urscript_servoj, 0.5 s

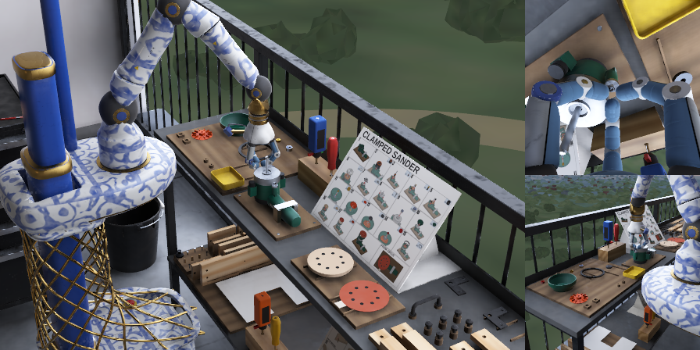R joints 11 26 -21 117 14 40 -71, 413 -196 106, 0 0 -100, 86 51 -1, 11, tips 0 -14 132, 11 7 132, -11 6 132. Torso joints 514. Base. Camera -596 -2048 1298, 42 76 -50, 88 -48 0
servoj([0.1961, 0.4503, -0.3659, 2.0352, 0.2362, 0.6982, -1.2452])
rq_move(236)
set_thumb([0.000, -0.014, 0.132])
set_index([0.011, 0.007, 0.132])
set_middle([-0.011, 0.006, 0.132])
set_torso([0.514])
set_base([0.000, 0.000, 0.0000])

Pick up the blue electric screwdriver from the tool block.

servoj([0.1826, 0.4083, -0.3804, 2.0213, 0.2097, 0.7513, -1.2232])
rq_move(233)
set_index([0.012, 0.008, 0.132])
set_middle([-0.012, 0.007, 0.132])
set_base([0.000, 0.000, 0.0001])
